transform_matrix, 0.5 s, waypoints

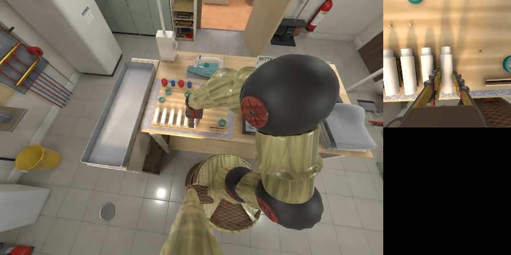R 394 200 34, 11 -1 -99, -6 -100 0, 29. Base. Camera 33 198 796, 38 2 -92, 6 -100 0
matrix: 0.991 -0.065 0.115 0.394 -0.064 -0.998 -0.011 0.200 0.115 0.004 -0.993 0.034; gripper: 0.029
base: 0.000 0.000 0.000

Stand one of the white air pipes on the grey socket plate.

matrix: 0.993 0.001 0.115 0.399 0.009 -0.998 -0.069 0.165 0.114 0.070 -0.991 0.093; gripper: 0.000
